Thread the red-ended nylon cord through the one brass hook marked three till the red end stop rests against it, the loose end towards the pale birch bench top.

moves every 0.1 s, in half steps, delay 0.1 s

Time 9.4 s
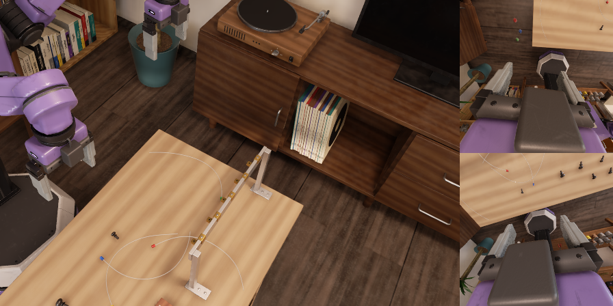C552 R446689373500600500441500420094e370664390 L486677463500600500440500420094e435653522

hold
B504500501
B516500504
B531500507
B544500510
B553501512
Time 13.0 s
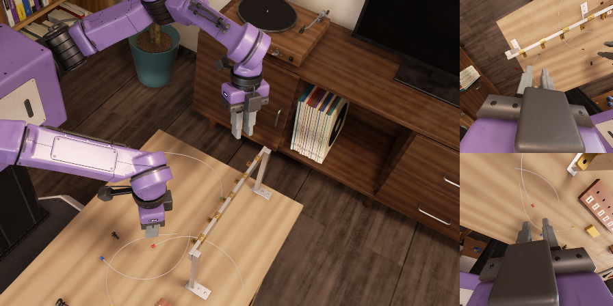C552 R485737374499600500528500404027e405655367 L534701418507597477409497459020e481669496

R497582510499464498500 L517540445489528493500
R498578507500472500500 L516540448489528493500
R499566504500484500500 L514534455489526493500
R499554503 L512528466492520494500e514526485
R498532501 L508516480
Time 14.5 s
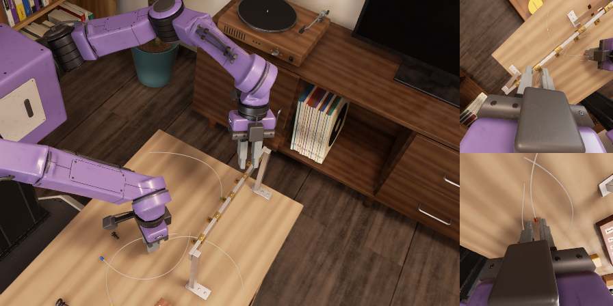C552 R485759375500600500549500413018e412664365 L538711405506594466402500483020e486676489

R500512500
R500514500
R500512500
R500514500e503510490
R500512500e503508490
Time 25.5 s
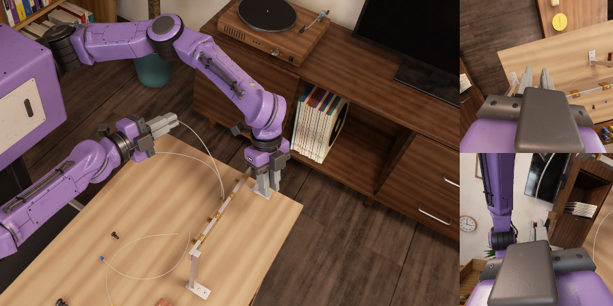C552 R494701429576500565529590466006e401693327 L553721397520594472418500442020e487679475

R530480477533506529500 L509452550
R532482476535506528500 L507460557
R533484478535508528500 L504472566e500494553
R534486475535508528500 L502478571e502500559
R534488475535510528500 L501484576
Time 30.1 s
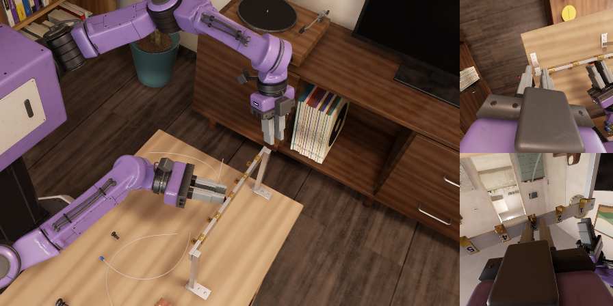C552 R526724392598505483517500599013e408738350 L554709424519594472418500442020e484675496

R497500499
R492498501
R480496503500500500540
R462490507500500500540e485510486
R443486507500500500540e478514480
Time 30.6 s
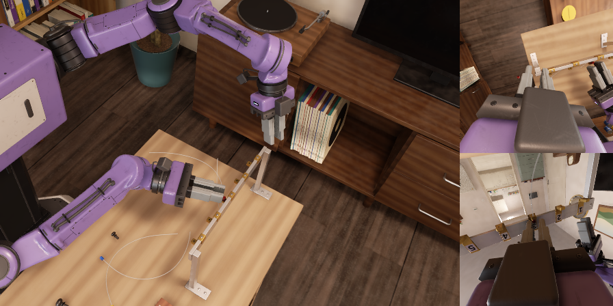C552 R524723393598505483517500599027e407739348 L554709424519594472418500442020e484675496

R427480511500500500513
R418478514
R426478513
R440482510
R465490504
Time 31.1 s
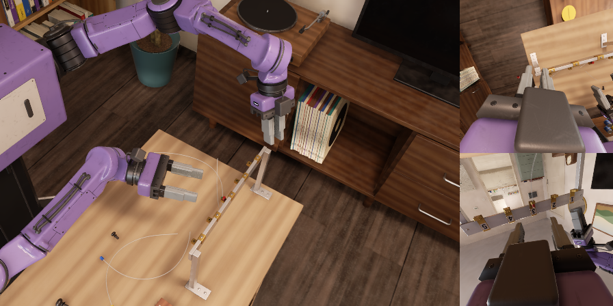C552 R508719395599506484516500599056e402740342 L554709424519594472418500442020e484675496

R484496503
hold
hold
hold
hold
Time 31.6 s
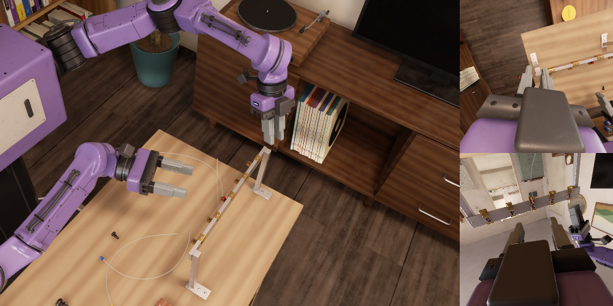C552 R505718396598506483517500599056e401741342 L554709424519594472418500442020e484675496

hold
hold
hold
hold
hold
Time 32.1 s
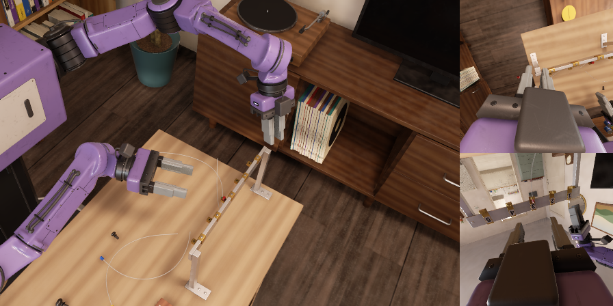C552 R505718396598506483517500599056e401740342 L554709424520594472418500442020e484675496

hold
hold
hold
hold
hold
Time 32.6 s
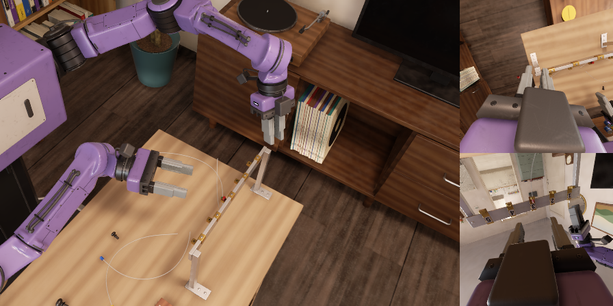C552 R505718396598506483517500599056e401740342 L554709424520594472418500442020e484675496

done
